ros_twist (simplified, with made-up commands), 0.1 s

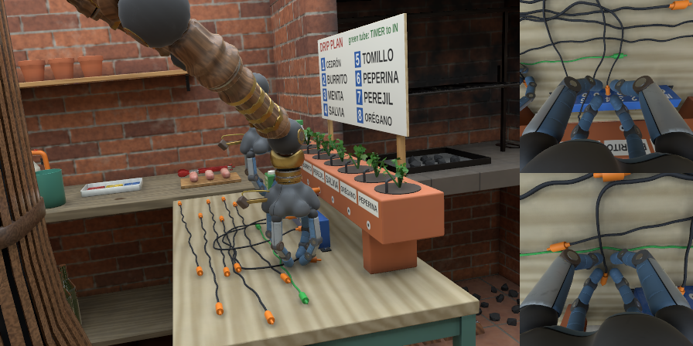R 626 -268 20, 0 0 -100, 74 68 0, 26, tips 0 -22 179, 23 1 179, 0 23 179, -23 0 179. L 627 -8 127, 7 0 -100, -66 75 -5, 26, tips 0 23 179, 23 0 179, 0 -22 179, -23 0 179. Base. Camera 402 -1271 434, 15 97 -20, 98 -17 -9

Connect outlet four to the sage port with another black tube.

right_twist: {linear: {x: 0.000, y: 0.000, z: 0.000}, angular: {x: 0.00, y: 0.00, z: 0.00}}
right_gripper: {position: 0.026}
right_thumb: {thumb_x: 0.000, thumb_y: 0.000, thumb_z: 0.000}
right_index: {index_x: 0.000, index_y: 0.000, index_z: 0.000}
right_middle: {middle_x: 0.000, middle_y: 0.000, middle_z: 0.000}
right_ring: {ring_x: 0.000, ring_y: 0.000, ring_z: 0.000}
left_twist: {linear: {x: 0.000, y: 0.000, z: 0.000}, angular: {x: 0.00, y: 0.00, z: 0.00}}
left_gripper: {position: 0.026}
left_thumb: {thumb_x: 0.000, thumb_y: 0.000, thumb_z: 0.000}
left_index: {index_x: 0.000, index_y: 0.000, index_z: 0.000}
left_middle: {middle_x: 0.000, middle_y: 0.000, middle_z: 0.000}
left_ring: {ring_x: 0.000, ring_y: 0.000, ring_z: 0.000}
cmd_vel: {linear: {x: 0.000, y: 0.000}, angular: {z: 0.00}}
